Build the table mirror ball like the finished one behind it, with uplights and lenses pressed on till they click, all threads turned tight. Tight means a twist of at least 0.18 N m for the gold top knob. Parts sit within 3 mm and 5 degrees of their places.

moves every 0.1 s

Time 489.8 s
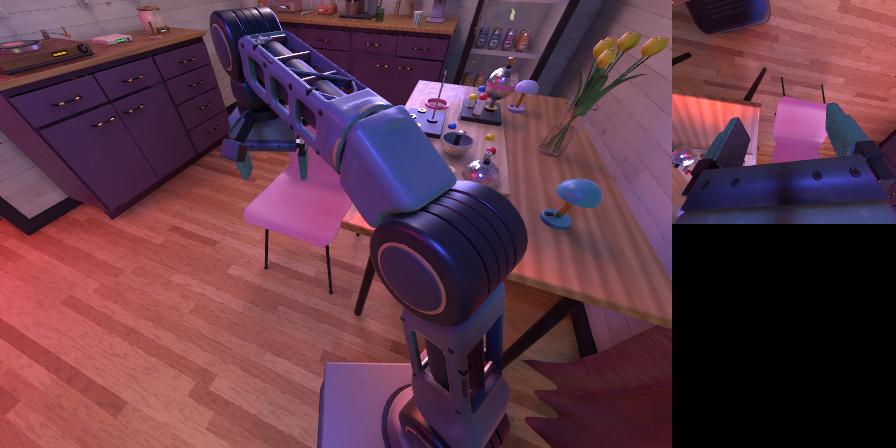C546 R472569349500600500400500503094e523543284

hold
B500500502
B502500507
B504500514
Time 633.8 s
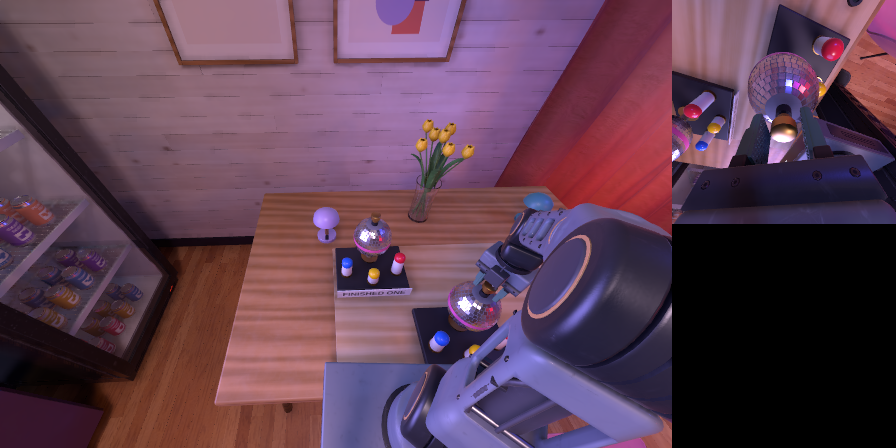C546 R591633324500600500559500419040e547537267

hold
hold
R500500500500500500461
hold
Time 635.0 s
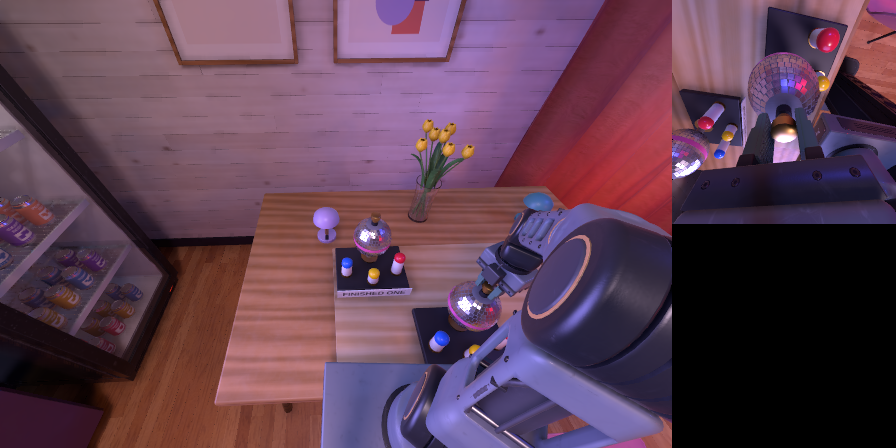C546 R591633324500600500528500404028e547537267

R500500500500554499500
R500500501500554499500
R500500501501554499500
R500500501501554499500
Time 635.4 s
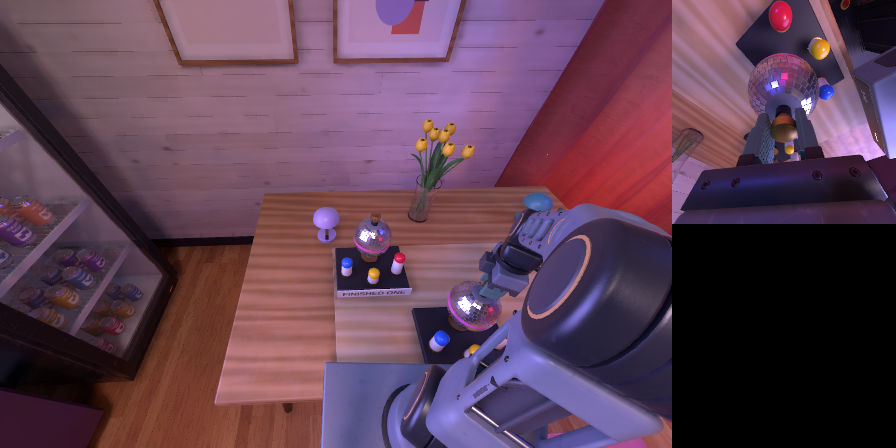C546 R591633324500600500447500415028e546537267

R501500501501554499500
R501500501501555499500
R501500502501554499500
R501500502501554499500
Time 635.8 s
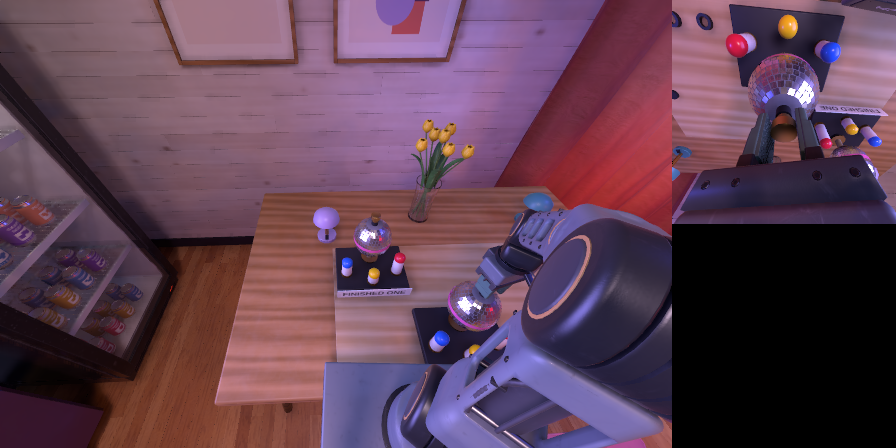C546 R591633324500600500402500482028e547537267

R501500502501554498500
R502500502500555498500
R502500502500555498500
R502500502500554498500
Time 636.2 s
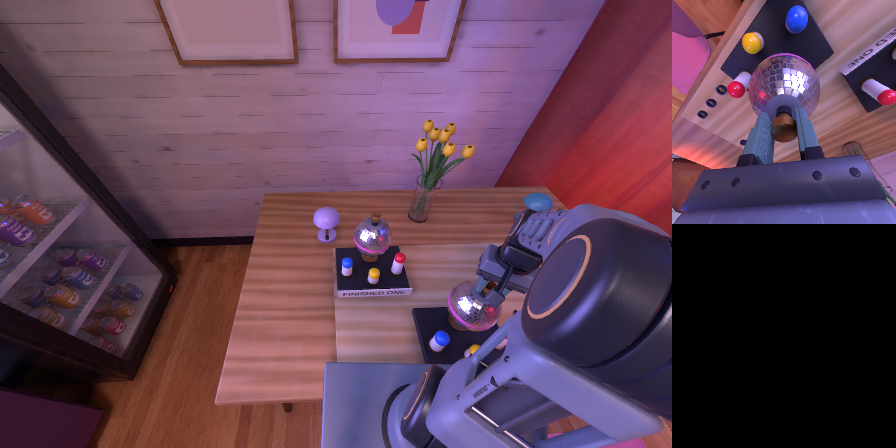C546 R591633324500600500421500561028e547537267

R502500502500554498500
R502500501500554498500
R502500501500554498500
R502500501500554498500
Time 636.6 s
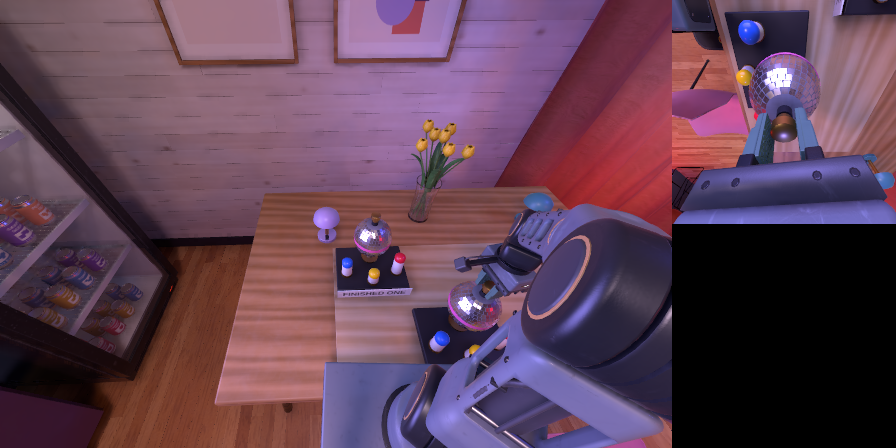C546 R591634324500600500491500600028e547537267

R502500501500555499500
R502500501500554499500
R502500500500554499500
R502500500500555499500
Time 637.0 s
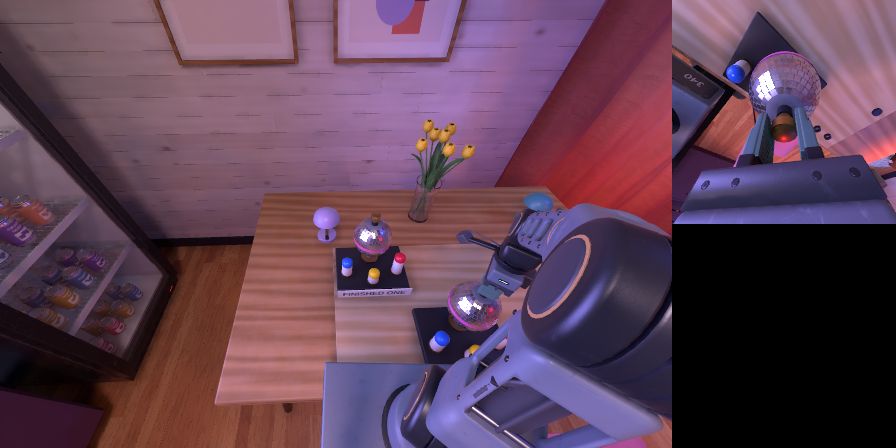C546 R591634324500600500568500573028e547537267

R502500500500554499500
R502500500500554499500
R502500500500554499500
R502500500500555499500
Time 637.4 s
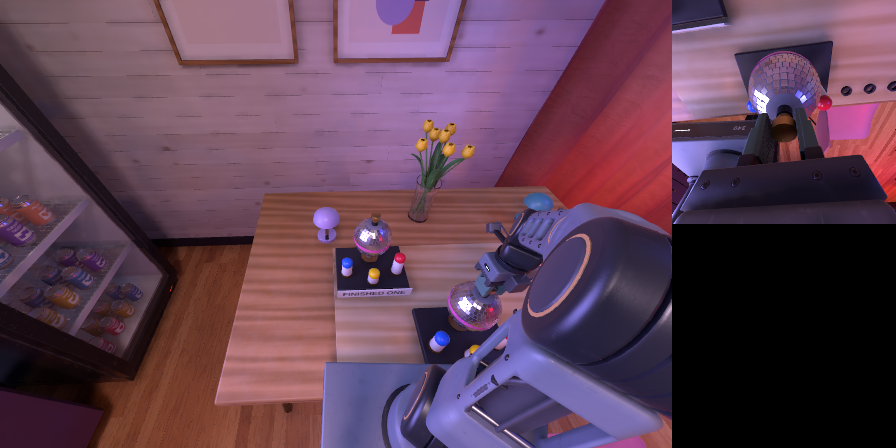C546 R591634324499600500600501499028e547537267

R501500500500546499500
R501500500500524499500
hold
hold
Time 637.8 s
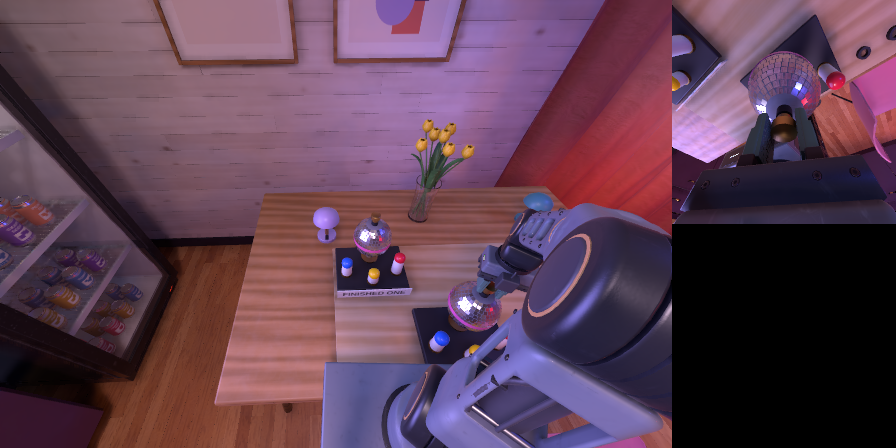C546 R591634324499600500591501458028e547537267

R501500500499500499511
hold
R501500500500500499500
hold
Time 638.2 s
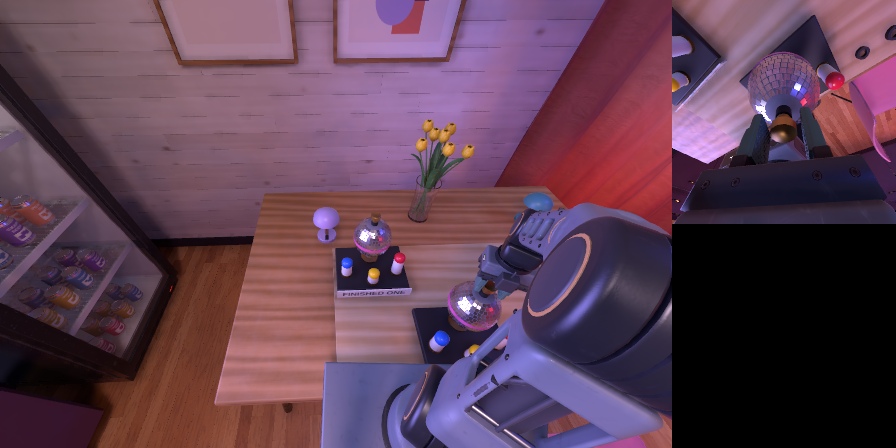C546 R591634324500600500590500457039e547537267

R500499499500499499500
R500499500500481499500
R500500500499459500500
R500501500499448500500
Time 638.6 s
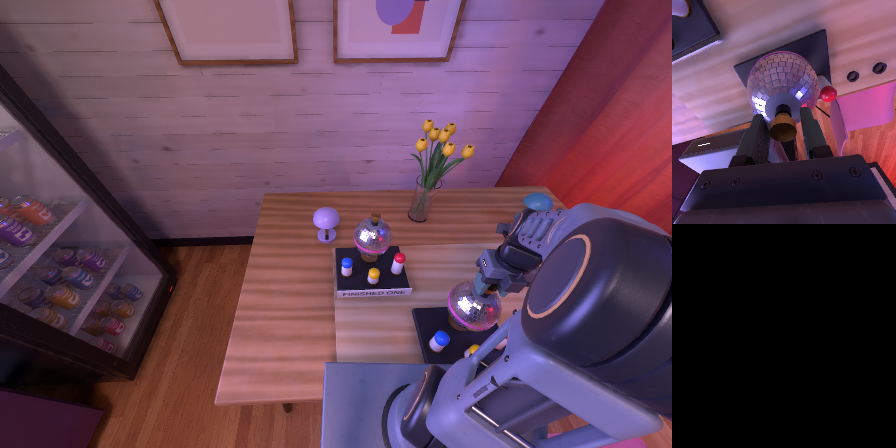C546 R591634324501600499600499497039e547537267

R500500500500446501500
R500500500500446501500
R500500500499446500500
R500500500499446500500
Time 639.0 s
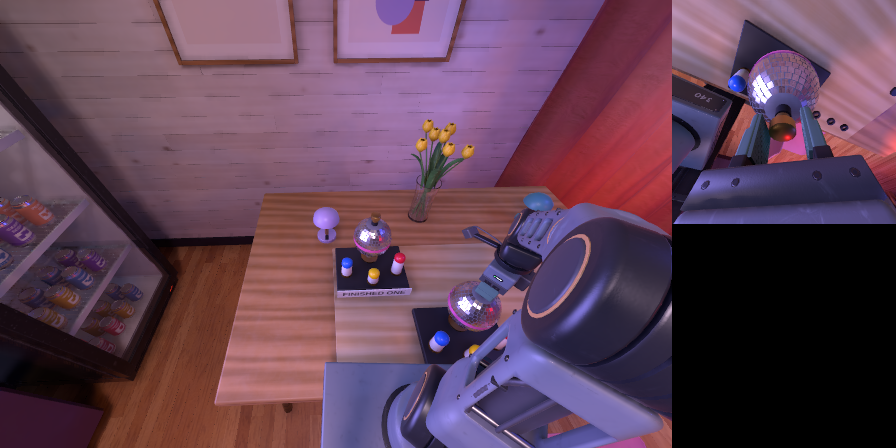C546 R591634324501600499569500572039e547537267

R500500500500446500500
R501500500500446500500
R500500500499446501500
R500500500499446501500
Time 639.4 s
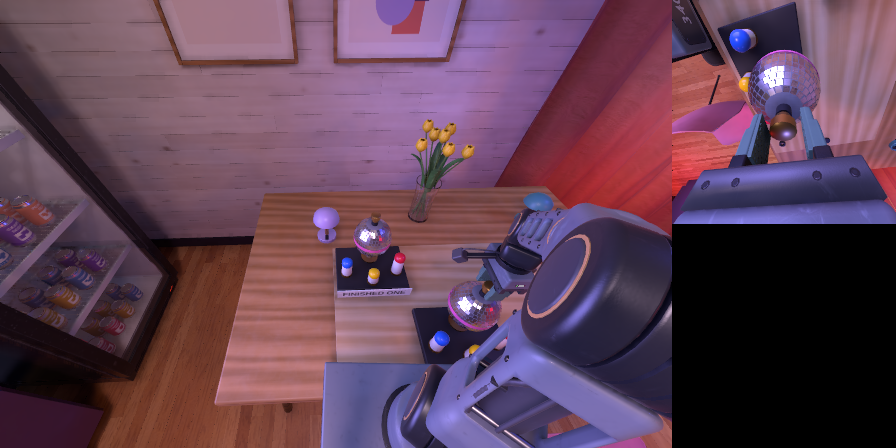C546 R591634324501600499493501600039e547537267

R500500500500446500500
R500500500500446500500
R500500500499446500500
R500500500499446500500
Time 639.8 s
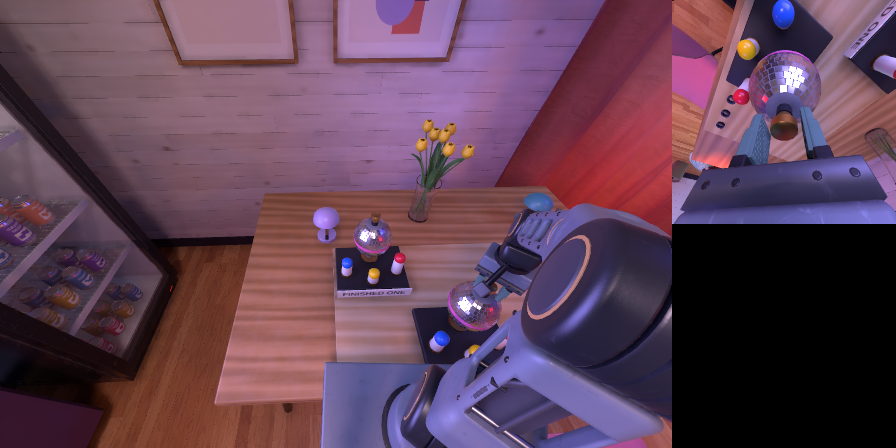C546 R591634324501600500422501562039e546537267

R500500500500446501500
R500500500500446501500
R500500500499446500500
R500500500499446500500
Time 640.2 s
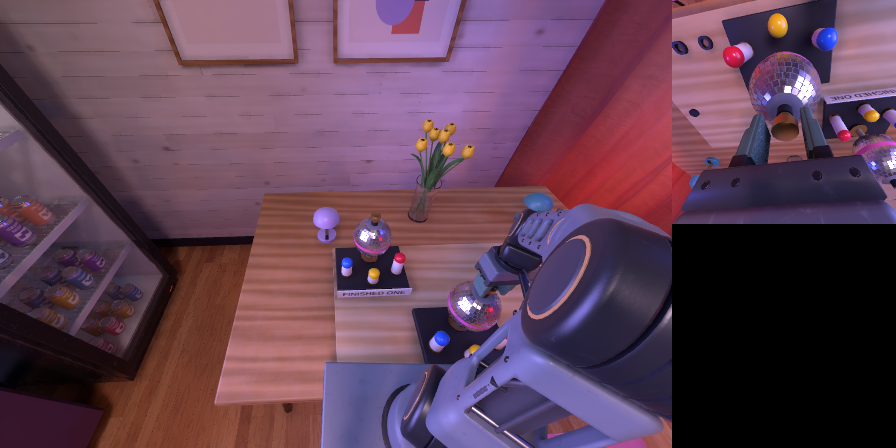C546 R591634324501600500401501484039e547537267

R500500500500446500500
R500500500500446500500
R500500500499446500500
R500500500499446500500
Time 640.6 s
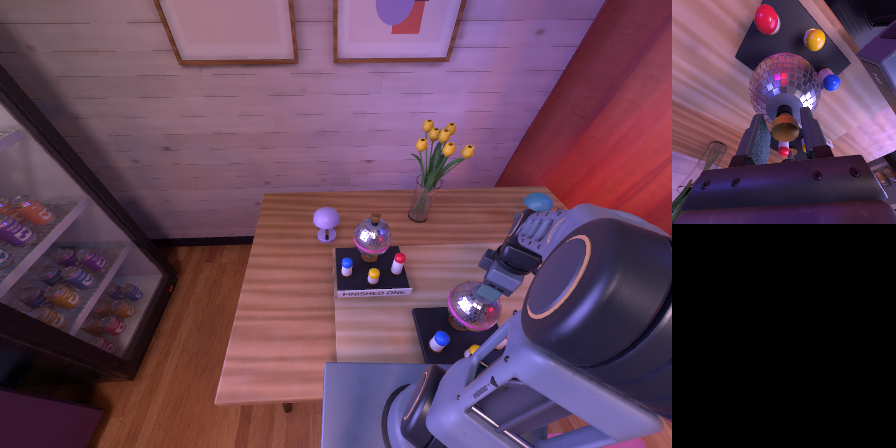C546 R591634324501600500445500416039e547537267

R500500500500446501500
R500500500500446501500
R500500500500445500500
R500500500500446500500
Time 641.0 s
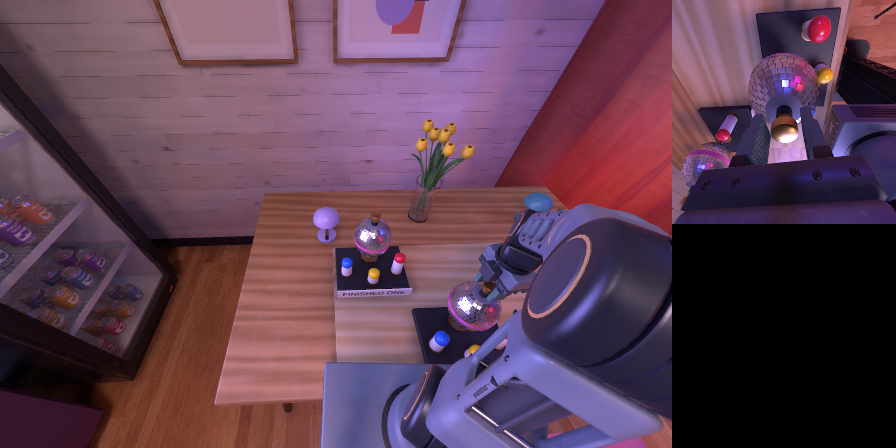C546 R591634324500600500525500403039e547537267

R500499500499448500500
R500500500499464500500
R500500500500486500500
hold
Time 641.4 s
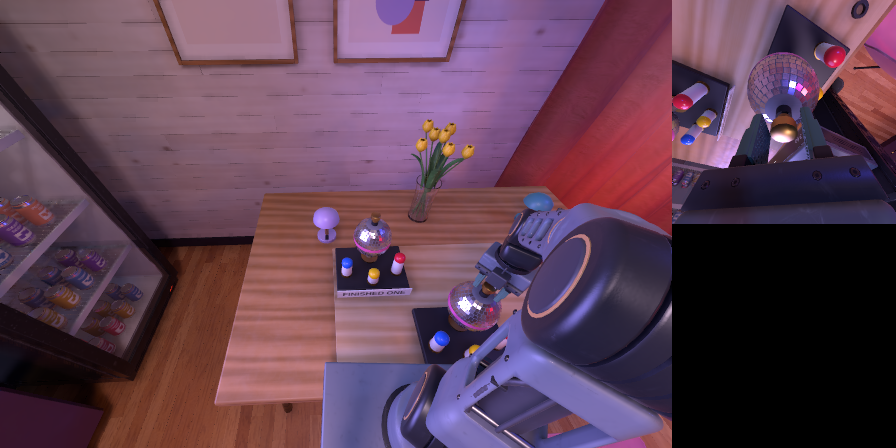C546 R591634324500600500563499422039e547537267

R500500500500500500461
hold
hold
hold
hold
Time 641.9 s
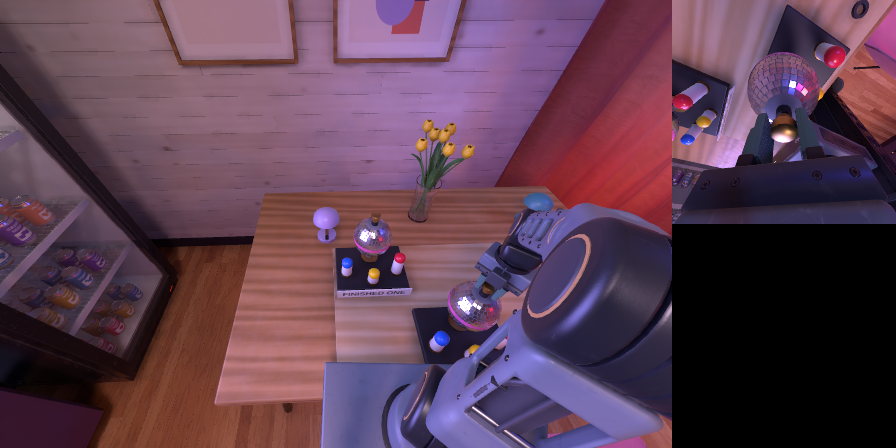C546 R591634324500600500563499422029e547537267

hold
R500500500500502500500
R500500500500519500500
R500500500501541500500
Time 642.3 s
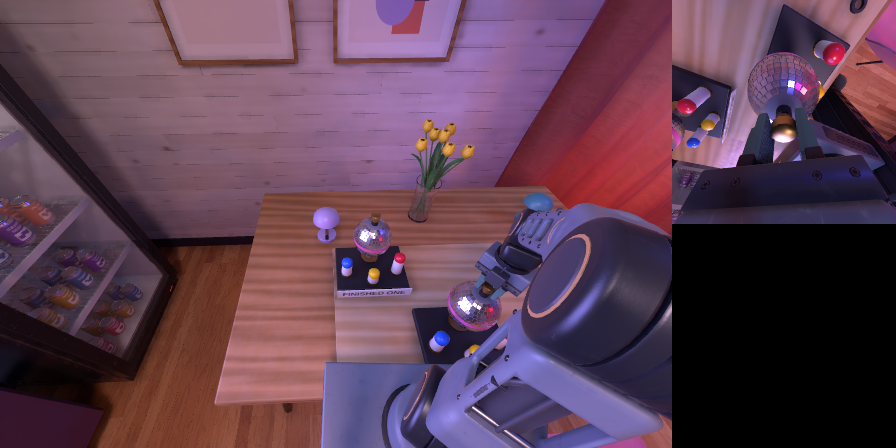C546 R591634324500600499553499415028e547537267

R500500500501552500500
R500500500501554499500
R500500501501554499500
R500500501501554499500
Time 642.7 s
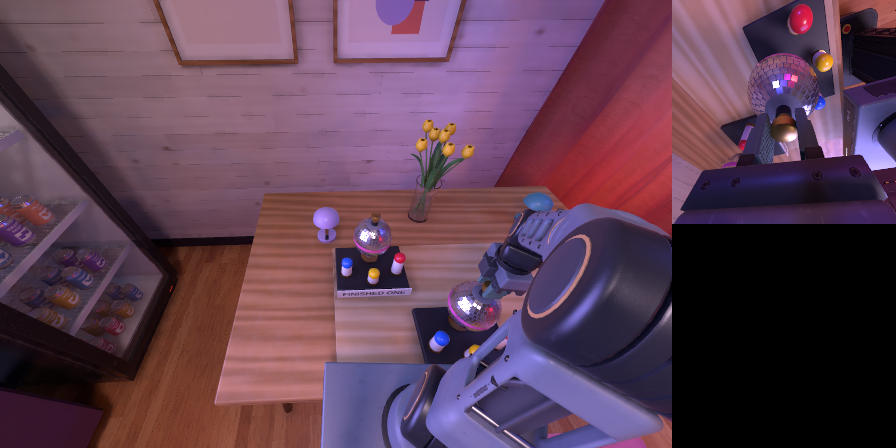C546 R591634324500600500475500403029e547537267

R500500501501554499500
R500500501501554499500
R501500501501554499500
R501500502501555499500
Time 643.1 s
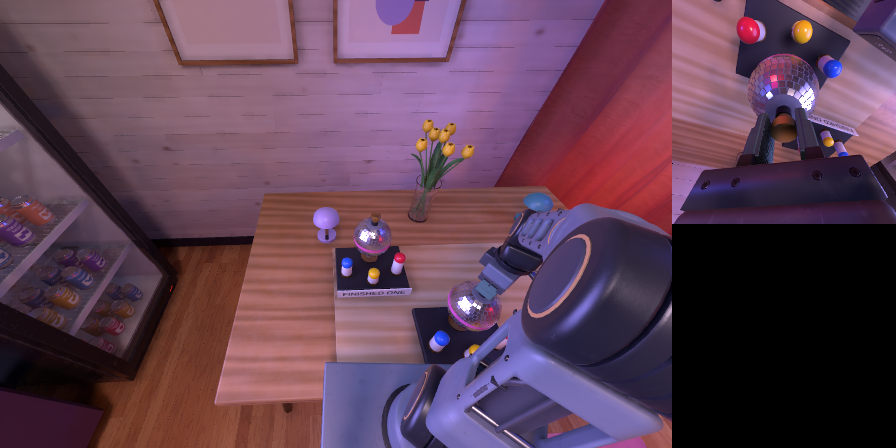C546 R591634324500600499412500453028e547537267

R501500502501555498500
R501500502501554498500
R501500502501554498500
R502500502501554498500
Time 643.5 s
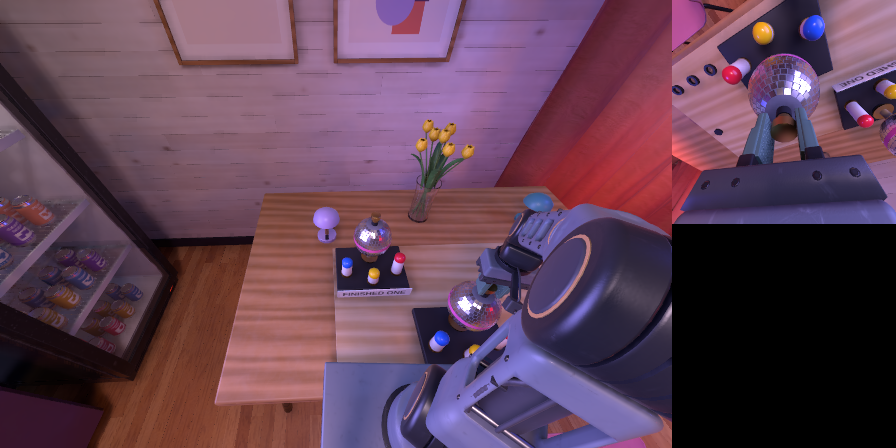C546 R591634324500600500406500534029e547537267

R502500502500554498500
R502500502500554498500
R502500501500555498500
R502500501500555498500
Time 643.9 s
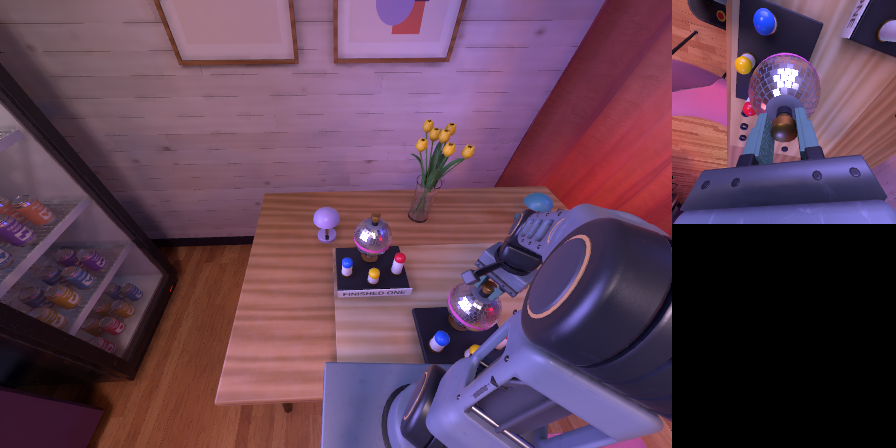C546 R591634324500600500462500593029e547537267

R502500501500554498500
R502500501500554499500
R502500501500554499500
R502500500500554499500
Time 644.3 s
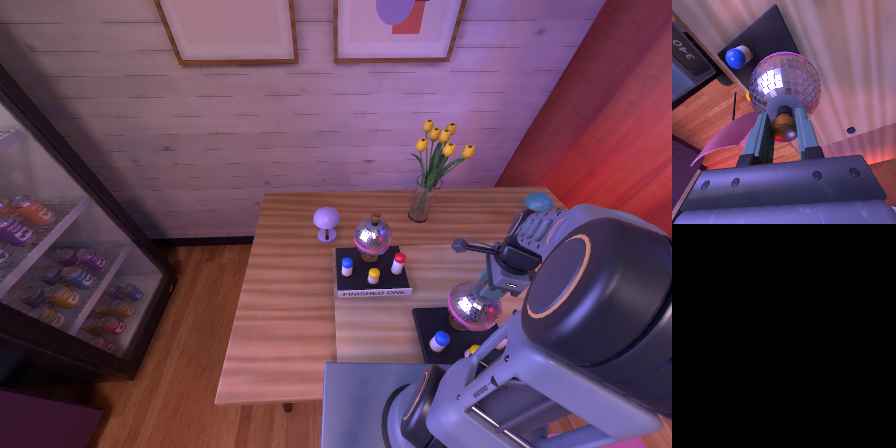C546 R591634324500600500543500590028e547537267

R502500500500555499500
R502500500500555499500
R502500500500554499500
R502500500500554499500
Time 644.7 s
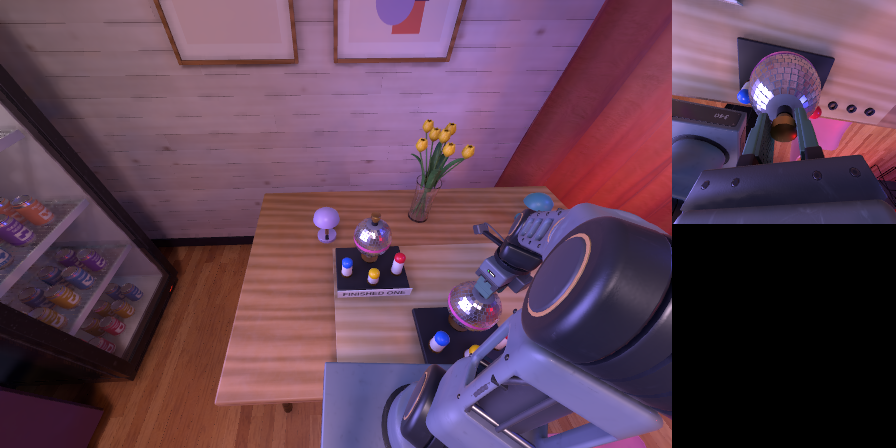C546 R591634324500600500596500529028e547537267

R502500500500554499500
R501500500500553498500
R501500500500536499500
R501500500500514499500
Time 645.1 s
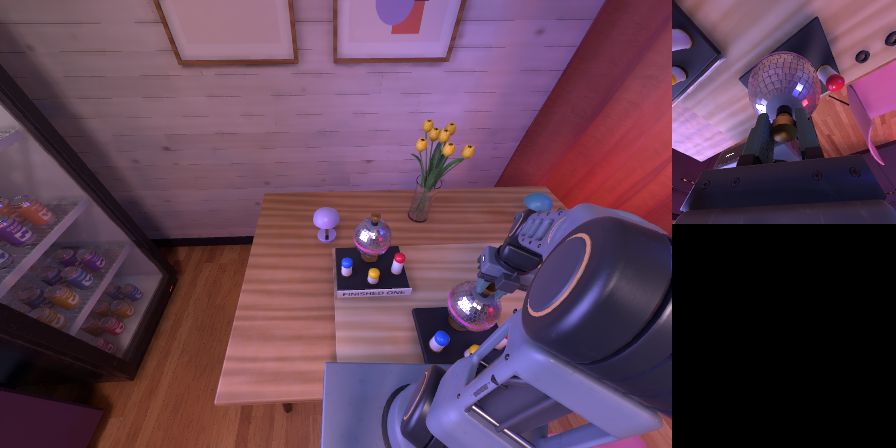C546 R591634324499600500591500459028e547537267

hold
hold
R501500500500500499511
hold
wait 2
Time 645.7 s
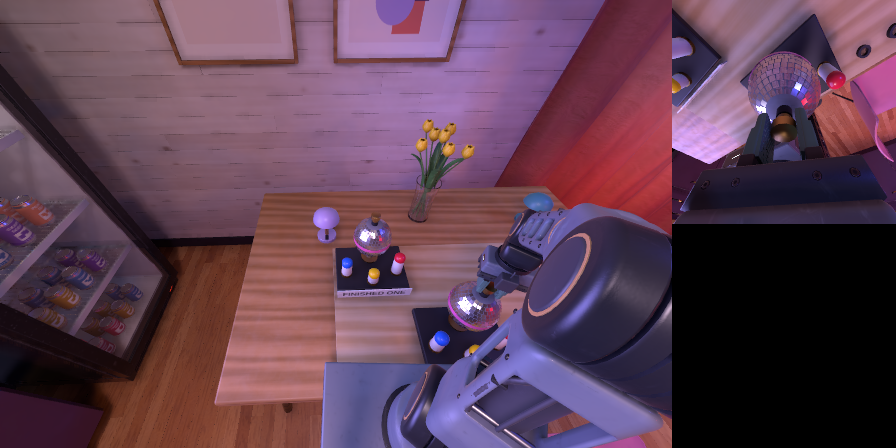C546 R591634324499600500590500456028e547537267

hold
hold
R500500499500491500500
R500500499499470500500
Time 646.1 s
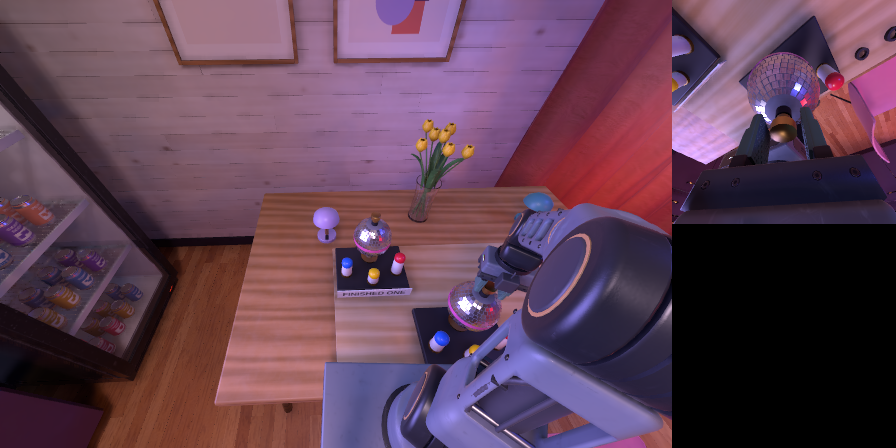C546 R591634324500600500592500461039e547537267

R500500500499452500500
R500500501500446500500
R500500500500446500500
R500500500499446500500
